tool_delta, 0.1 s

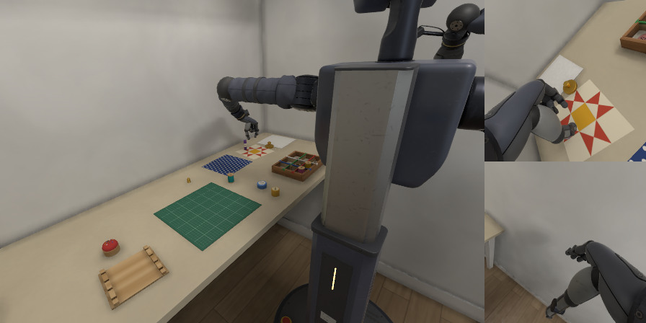R 701 140 896, 0 100 0, 54 0 84, 96, tips 15 -12 123, 21 106 124, 4 106 125, -13 107 122, -28 104 102. L 30 441 1289, 0 100 0, -83 0 -55, 19, tips 15 -23 124, 15 -71 125, 7 -44 74, -10 -40 66, -21 -39 60. Base. Camera 542, -3 42 91, 100 6 0

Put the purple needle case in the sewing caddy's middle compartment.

R500500500t500500500 L461506502500499471499t500500500i501500500m500500500l500500500
